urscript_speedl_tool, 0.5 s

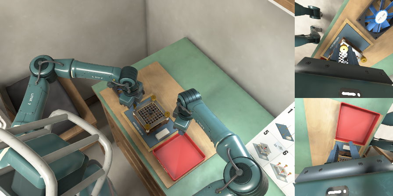R 116 888 428, 0 100 0, -49 0 -87, 33. L -88 924 554, 1 100 0, 50 0 87, 23. Base. Camera 1854, -2 84 54, 100 3 0

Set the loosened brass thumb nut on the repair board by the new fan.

speedl(in_tool([-0.166, -0.096, 0.011, 0.00, -0.01, 0.08]), a=5) # right
rq_move(179) # right
speedl(in_tool([0.138, 0.021, -0.027, 0.00, 0.01, 1.46]), a=5) # left
rq_move(214) # left
set_base([0.000, 0.000, 0.000])
